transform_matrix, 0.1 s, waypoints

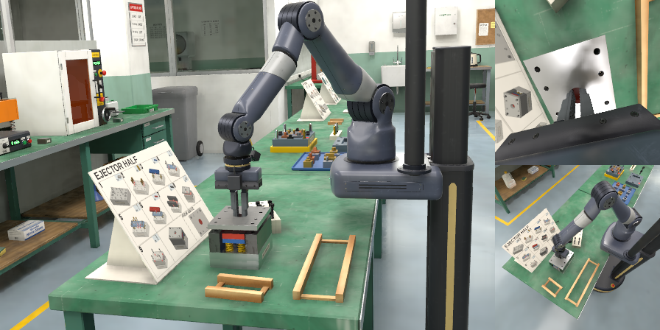R 372 397 113, 0 -1 -100, -100 -1 0, 11. Base. Camera 6 1712 531, 25 -95 -21, -97 -24 -5
matrix: 0.008 -1.000 0.004 0.372 -1.000 -0.008 -0.011 0.397 0.011 -0.003 -1.000 0.113; gripper: 0.011
base: 0.000 0.000 0.000

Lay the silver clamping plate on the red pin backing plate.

matrix: 0.004 -1.000 0.006 0.372 -1.000 -0.004 -0.009 0.396 0.009 -0.006 -1.000 0.113; gripper: 0.022
